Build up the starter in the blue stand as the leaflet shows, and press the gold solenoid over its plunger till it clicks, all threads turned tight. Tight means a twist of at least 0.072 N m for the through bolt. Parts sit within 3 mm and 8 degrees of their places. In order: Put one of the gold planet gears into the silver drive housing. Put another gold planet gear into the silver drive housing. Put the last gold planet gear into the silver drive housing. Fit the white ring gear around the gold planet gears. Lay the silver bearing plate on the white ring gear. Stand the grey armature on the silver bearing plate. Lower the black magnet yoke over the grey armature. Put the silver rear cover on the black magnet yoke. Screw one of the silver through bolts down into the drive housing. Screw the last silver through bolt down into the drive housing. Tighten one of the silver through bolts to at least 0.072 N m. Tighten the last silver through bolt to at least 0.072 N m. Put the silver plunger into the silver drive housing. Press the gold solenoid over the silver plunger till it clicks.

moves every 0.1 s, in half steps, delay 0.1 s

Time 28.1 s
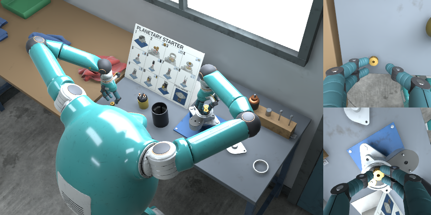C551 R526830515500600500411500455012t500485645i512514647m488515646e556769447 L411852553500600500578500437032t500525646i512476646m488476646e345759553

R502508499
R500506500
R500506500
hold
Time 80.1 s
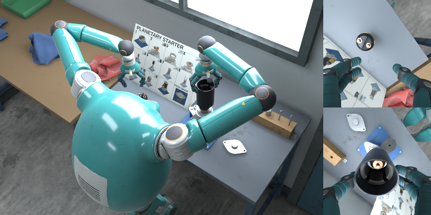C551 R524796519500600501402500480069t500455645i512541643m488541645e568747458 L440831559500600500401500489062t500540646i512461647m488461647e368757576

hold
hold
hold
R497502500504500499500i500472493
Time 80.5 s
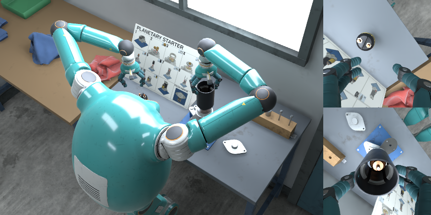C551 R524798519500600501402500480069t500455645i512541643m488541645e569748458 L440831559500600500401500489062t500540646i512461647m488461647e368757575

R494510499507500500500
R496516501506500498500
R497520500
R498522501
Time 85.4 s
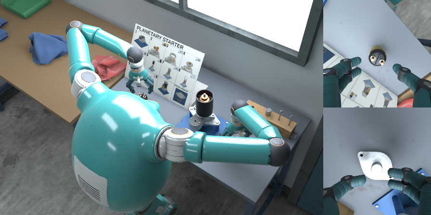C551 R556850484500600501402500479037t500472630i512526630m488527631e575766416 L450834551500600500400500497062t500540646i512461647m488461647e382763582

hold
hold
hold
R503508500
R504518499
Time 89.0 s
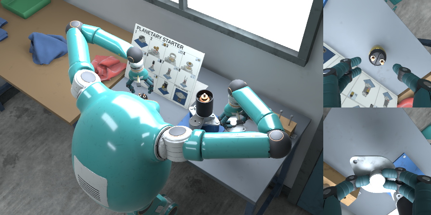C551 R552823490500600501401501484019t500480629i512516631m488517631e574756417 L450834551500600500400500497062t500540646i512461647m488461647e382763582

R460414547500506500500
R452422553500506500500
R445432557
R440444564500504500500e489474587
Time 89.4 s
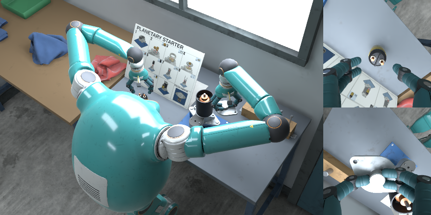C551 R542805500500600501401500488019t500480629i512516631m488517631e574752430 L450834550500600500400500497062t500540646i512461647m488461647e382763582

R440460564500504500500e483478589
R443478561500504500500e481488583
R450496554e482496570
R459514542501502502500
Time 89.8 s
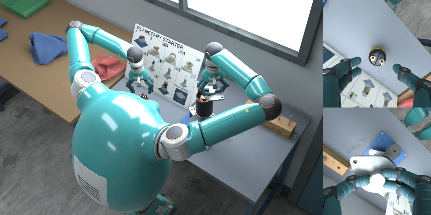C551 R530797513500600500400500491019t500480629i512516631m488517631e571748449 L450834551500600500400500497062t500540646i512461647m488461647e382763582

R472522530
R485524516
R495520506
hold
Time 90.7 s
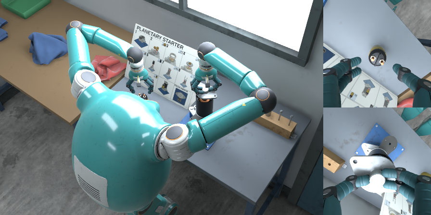C551 R524803519499600500400500492019t500480629i512516631m488517631e569750458 L450834551500600500400500497062t500540646i512461647m488461647e382763582

R498508501
R498510501
R497510500
R499510498
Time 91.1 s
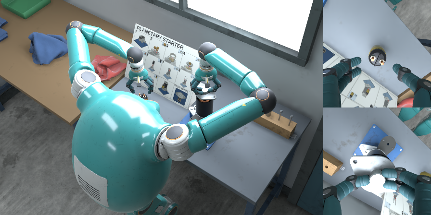C551 R524805519497600499400497494019t500480629i512516631m488517631e569751459 L450834551500600500400500497062t500540646i512461647m488461647e382763582

R502512499
R500512500t500507498i500493496m500492496
R500510500
R500510500
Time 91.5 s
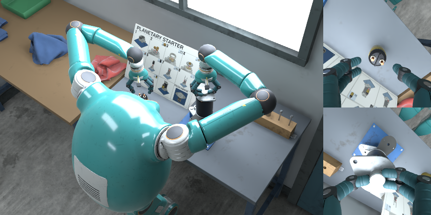C551 R523807519497600499400497494019t500480629i512516631m488517631e569753459 L450834551500600500400500497062t500540646i512461647m488461647e382763582

R500508500
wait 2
R500502500t500503498i500496498m500496498
Rt500501500i500499500m500499500
Rt500498500i500502500m500502500
Rt500497500i500503500m500503500
Rt500496500i500504500m500504500
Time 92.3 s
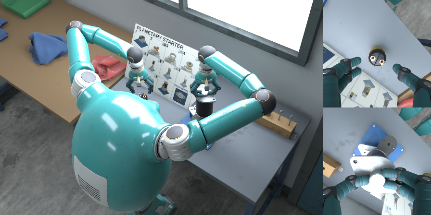C551 R523809519497600499400497494021t500479630i512517631m488517631e569753459 L449834551500600500400500497062t500540646i512461647m488461647e382763582

Rt500493500i500509500m500508500
R500500500t500496500
hold
Ri500502500
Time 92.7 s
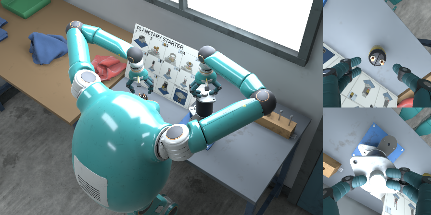C551 R523809519497600499400497494034t500473630i512524631m488524631e569754459 L450834551500600500400500497062t500540646i512461647m488461647e382763582

hold
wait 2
R500494500
R500482500
R507470500
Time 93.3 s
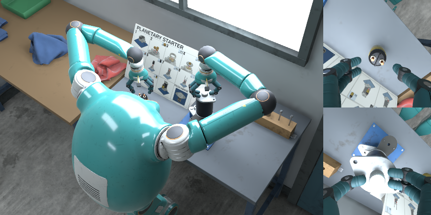C551 R523808519497600499400497494037t500472630i512526631m488526631e569753459 L450834551500600500400500497062t500540646i512461647m488461647e382763582

R519462499
R542468497500498500500
R571484493500494500500e512492459
R593500489500490500500t500506500i500495500m500495500
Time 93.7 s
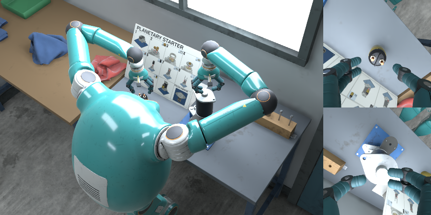C551 R528801518497600499400497493037t500472630i512526631m488526631e570751456 L449834551500600500400500497062t500540646i512461647m488461647e382763582

R603512489500490500500
R606520489502488499500i500495500m500495500
R607524491502486499500t500500499i500499499m500499499
R606526489502486499500t500502499i500498499m500498499
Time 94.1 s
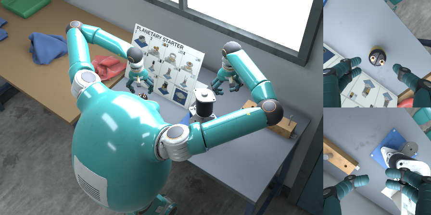C551 R549803516497600499401497486027t500478630i512522631m488522631e573753445 L450834551500600500400500497062t500540646i512461647m488461647e382763582

R606528489500486497500t500498500i500499500m500499500e506512474
R605530491500486497500t500501499i500497499m500497499e505510479
R603534492502486499500t500501501i500499501m500499501e504514485
R602538490502486499500t500503499i500498499m500498499
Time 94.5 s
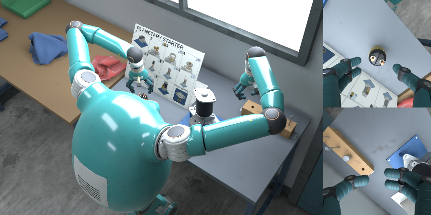C551 R572809514498600500403498475026t500477629i512520630m488520630e575756440 L450834551500600500400500497062t500540646i512461647m488461647e382763582

R602534490502486496500t500500501i500501501m500500501
R596538489500486497500t500500501
R587536491500490497500t500500501
R574534493500492497500
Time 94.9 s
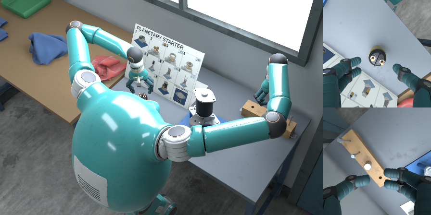C551 R594817512498600500406498466024t500479629i512519630m488519631e575761440 L450834550500600500400500497062t500540646i512461647m488461647e382763582

R561532495500494497500
R545526497502496499500
R529522496502498499500
R516516498
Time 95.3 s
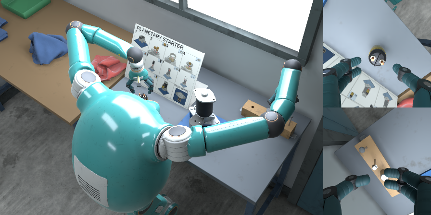C551 R608824511499600500408499461024t500479630i512520631m488520631e575765443 L450834551500600500400500497062t500540646i512461647m488461647e382763582

hold
hold
hold
R500500500
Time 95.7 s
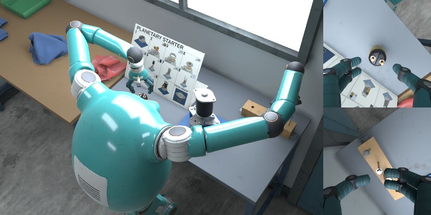C551 R610826510500600501408500461024t500479630i512520631m488520631e575766444 L450834551500600500400500497062t500540646i512461647m488461647e382763582

R500502500
R498512501
R497524502
R497538502
R498546501
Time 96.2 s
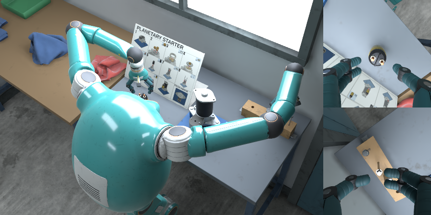C551 R610828511500600501408500461024t500479630i512520631m488520631e575767444 L449834551500600500400500497062t500540646i512461647m488461647e382763582

R501538502e500510503
R500526500
R500512500
hold
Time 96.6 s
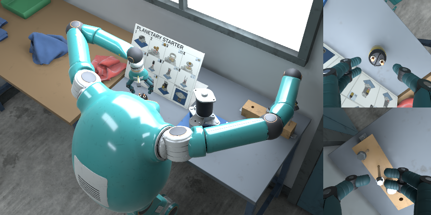C551 R610836511500600501408500461024t500479630i512520631m488520631e575770444 L450834551500600500400500497062t500540646i512461647m488461647e382763582

hold
Rt500505500i500496500m500495500
Ri500495500
Rt500505500i500495500m500495500
Rt500503500i500495500m500494500
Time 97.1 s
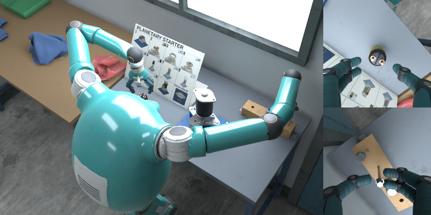C551 R610837511500600501408500461017t500482630i512517631m488516631e575770444 L450834551500600500400500497062t500540646i512461647m488461647e382763582

Rt500503500i500495500m500495500
Rt500503500i500495500m500494500
Rt500504500i500495500m500494500
Rt500504500i500495500m500494500
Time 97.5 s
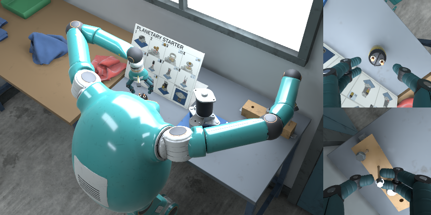C551 R610837511500600501408500461008t500486630i512512631m488511631e575770444 L450834551500600500400500497062t500540646i512461647m488461647e382763582

Rt500504500i500495500
Rt500505499i500495499m500497499
Rt500505499
R500496500t500501499i500499499m500498499
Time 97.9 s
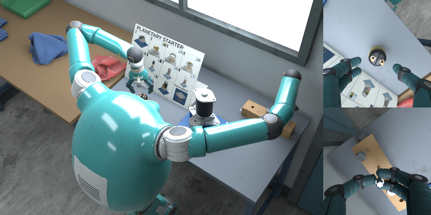C551 R610837511500600501408500461000t500491630i512506631m488505631e575770444 L450834551500600500400500497062t500540646i512461647m488461647e382763582

R500490500t500501498i500498499m500497499
R500480500
R500470500
R500458500
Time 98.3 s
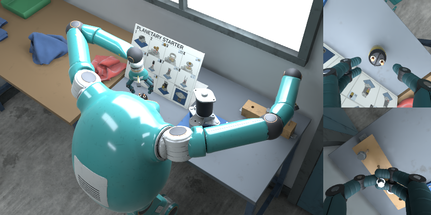C551 R610835511500600501408500461000t500493629i512504630m488503630e575769444 L450834551500600500400500497062t500540646i512461647m488461647e382763582

R498448501500498500500
R494440502
R487434502500498500500
R473432500500494500500
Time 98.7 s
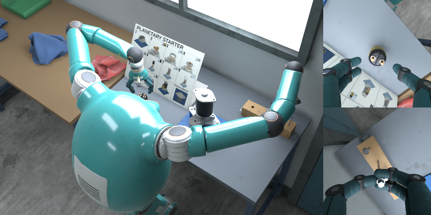C551 R609824511500600501408500460000t500493628i512504630m488503630e575765444 L450834551500600500400500497062t500540646i512461647m488461647e382763582

R460432499500492500500
R444434501500488500500e497464482
R430436502500484500500e497464482
R415440502500482500500e497468485
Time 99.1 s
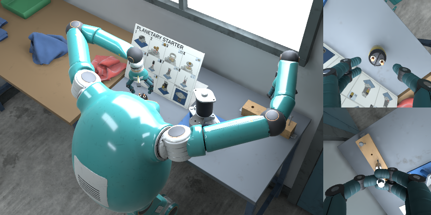C551 R601809511500600501411501455000t500493628i512504630m488503630e575758440 L450834550500600500400500497062t500540646i512461647m488461647e382763582

R408446503498480501500e497474490
R404444503498478501500
R402450502498478501500
R402448502501478502500
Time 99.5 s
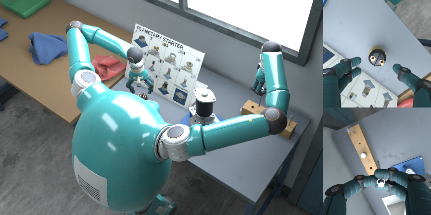C551 R581797512501600500419501442000t500493628i512504630m488503630e574752438 L449834550500600500400500497062t500540646i512461647m488461647e382763582

R402456502501478502500
R405460502498480501500
R409464504498482501500e489474523
R418470503500484503500e489478523
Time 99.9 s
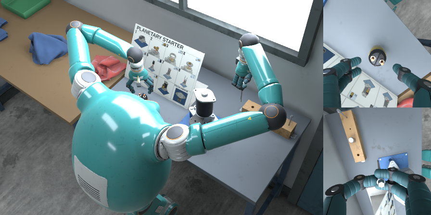C551 R560787512501600501429501430000t500493628i512504630m488503630e573748440 L450834550500600500400500497062t500540646i512461647m488461647e382763582

R427474501501486502500e491484521
R437482502498488501500e492488523
R447486502498492501500
R457490502500494500500
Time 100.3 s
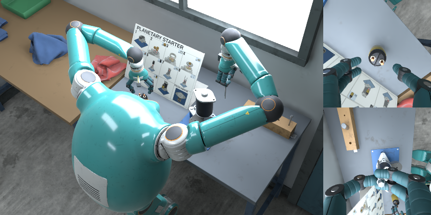C551 R544782512500600501437501423000t500493628i512504630m488503630e571743445 L449834550500600500400500497062t500540646i512461647m488461647e382763582

R466494500501496502500
R474498502
R481500501500498500500
R487500499
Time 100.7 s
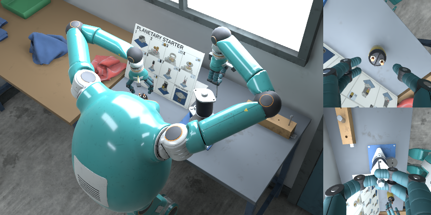C551 R536780512500600501439501421000t500493628i512504630m488503630e570742448 L449834550500600500400500497062t500540646i512461647m488461647e382763582

R493500500
R497502500
hold
hold
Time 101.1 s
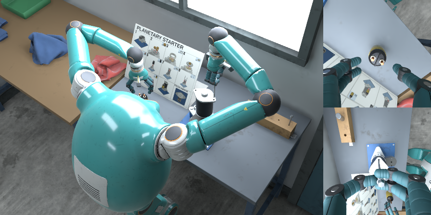C551 R534781513500600501440501420000t500493628i512504630m488503630e569742449 L450834551500600500400500497062t500540646i512461647m488461647e382763582

hold
hold
R500502500
R500504497
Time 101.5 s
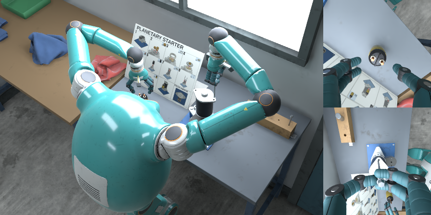C551 R534781512500600501440501420000t500493628i512504630m488503630e569742449 L450834551500600500400500497062t500540646i512461647m488461647e382763582

R500504497
R500504497
R499504498
R499504498
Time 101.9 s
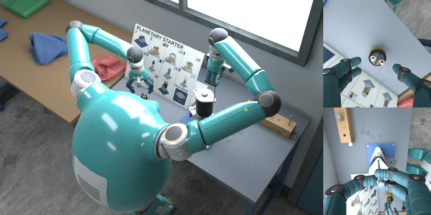C551 R534782512500600501440501420000t500493628i512504630m488503630e570742449 L450834551500600500400500497062t500540646i512461647m488461647e382763582

hold
hold
hold
R500502500
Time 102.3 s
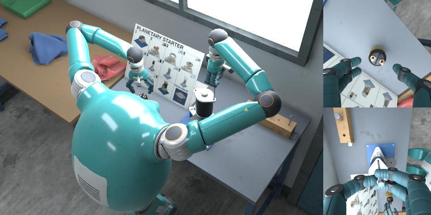C551 R534782512500600501440501420000t500493628i512504630m488503630e570743448 L450834551500600500400500497062t500540646i512461647m488461647e382763582

hold
R498502501
R500502503
R500504503
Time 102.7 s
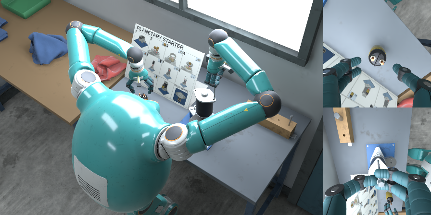C551 R534782512500600501440501420000t500493628i512504630m488503630e570743449 L450834551500600500400500497062t500540646i512461647m488461647e382763582

R500506500
R500506500
R500506500
R500506500
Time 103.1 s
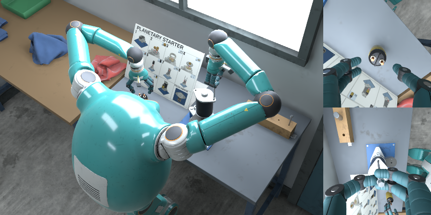C551 R534783512500600501440501420000t500493628i512504630m488503630e570743449 L450834551500600500400500497062t500540646i512461647m488461647e382763582

R500506500
hold
hold
hold
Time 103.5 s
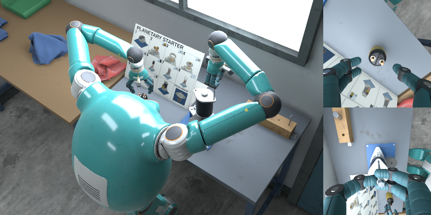C551 R534785512500600501440501420000t500493628i512504630m488503630e570744449 L450834551500600500400500497062t500540646i512461647m488461647e382763582

R500510500
R500522500
R502538499
R503548500
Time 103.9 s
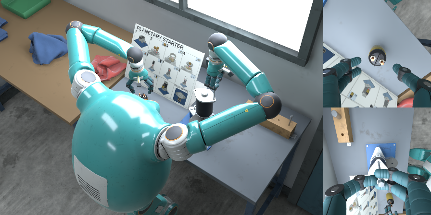C551 R534788512500600501440501420000t500493628i512504630m488503630e570745449 L449834551500600500400500497062t500540646i512461647m488461647e382763582

R503556500
R501560502e508522497
R501558502e506520498
R500550500
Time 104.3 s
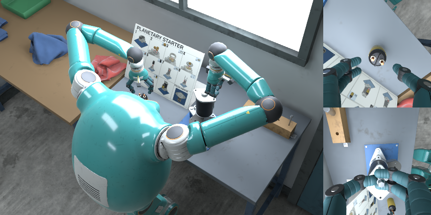C551 R534800512500600500440500420000t500493628i512504630m488503630e572750448 L450834550500600500400500497062t500540646i512461647m488461647e382763582

R500538500
R499530498
R500514500
R500504500
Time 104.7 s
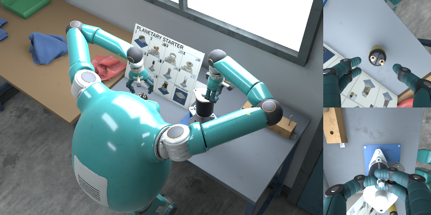C551 R534808512500600501440501420000t500493628i512504630m488503630e573754448 L450834551500600500400500497062t500540646i512461647m488461647e382763582

hold
hold
R498500501
hold
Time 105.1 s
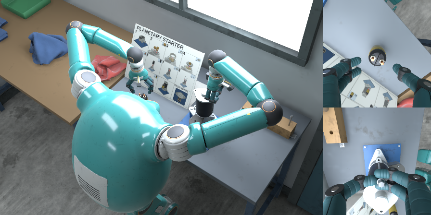C551 R534808512500600501440501420000t500493628i512504630m488503630e573754448 L450834551500600500400500497062t500540646i512461647m488461647e382763582

R500502503
R501504502
Rt500498500i500503500m500503500
Rt500493501i500509501m500510501
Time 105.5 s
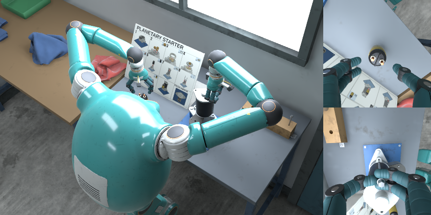C551 R534809513500600501440501420000t500493628i512504630m488503630e573755448 L450834551500600500400500497062t500540646i512461647m488461647e382763582

Rt500490501i500513501m500514501
Rt500491501
Rm500507500
Rt500498500
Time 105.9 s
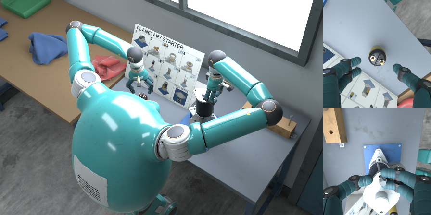C551 R534809513500600501440501420015t500483629i512515631m488515631e573755448 L450834551500600500400500497062t500540646i512461647m488461647e382763582

hold
R500498500
R500488500
R502476499t500497500i500503500m500503500
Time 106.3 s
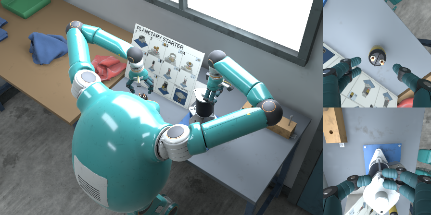C551 R534808513500600501440501420018t500482629i512517631m488517631e573755448 L450834551500600500400500497062t500540646i512461647m488461647e382763582

R513468498500506500500
R529468496500514500500
R557480493500526500500
R580496491500538500500
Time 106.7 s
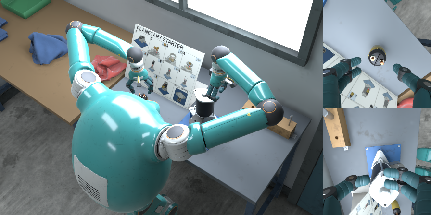C551 R539802512500600501434501425023t500479629i512519631m488520631e573752446 L449834551500600500400500497062t500540646i512461647m488461647e382763582

R597512487498552501500e507500452
R604520486498560501500
R604524486500568500500
R604526486500572497500
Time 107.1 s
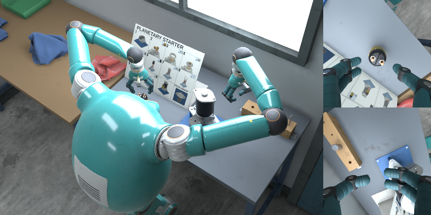C551 R560804509499600500410499456024t500479629i512520631m488520631e574752437 L450834551500600500400500497062t500540646i512461647m488461647e382763582

R602530487499574498500
R601532489500574500500
R599534487499576498500e501508492
R601534486499576498500
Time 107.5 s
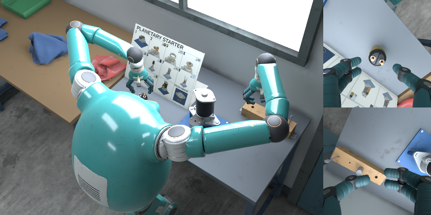C551 R582811507499600501401499511024t500479629i512520631m488520631e575756432 L450834551500600500400500497062t500540646i512461647m488461647e382763582

R599534487500570497500
R598538488500566497500
R591534488500556500500
R580532491500546500500
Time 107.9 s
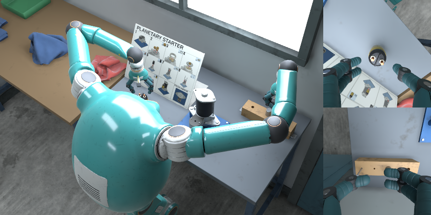C551 R603818504500600500419499559024t500479629i512520631m488520631e576759433 L450834550500600500400500497062t500540646i512461647m488461647e382763582

R566528492500534497500
R554524493500526497500
R540518493500516500500
R526514496500510500500
